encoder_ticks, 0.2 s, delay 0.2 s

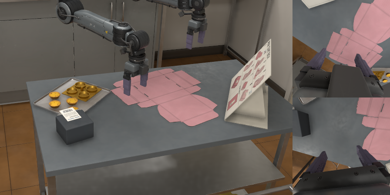R joints 13 -1 -4 77 4 -90 0, 508 -217 187, 0 0 -100, 0 100 0, 94. L joints 8 1 1 91 4 -99 -5, 481 264 234, 0 0 -100, 0 -100 0, 94. Torso joints 705. Base. Camera 1417 -1351 1006, -52 69 -51, 78 63 6
2195,2038,2000,2929,2092,1019,2053,94,2139,2056,2063,3084,2089,921,1992,94,705,0,0,2048

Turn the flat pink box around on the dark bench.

2191,2038,2002,2933,2091,1019,2052,94,2137,2056,2060,3085,2090,921,1994,94,705,68,46,2145
